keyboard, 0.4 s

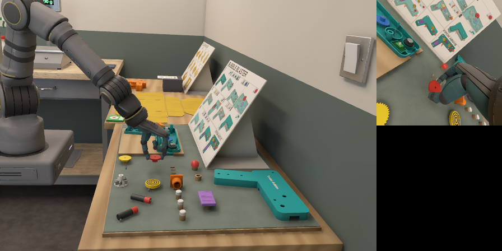R -72 388 924, 0 100 0, 99 0 13, 15, tips 13 20 104, 13 57 105, 6 37 56. Base. Camera 442, 2 30 95, 100 -5 0

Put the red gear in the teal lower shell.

> d6 r14 w75 q10 x14 middle 0 1 -3
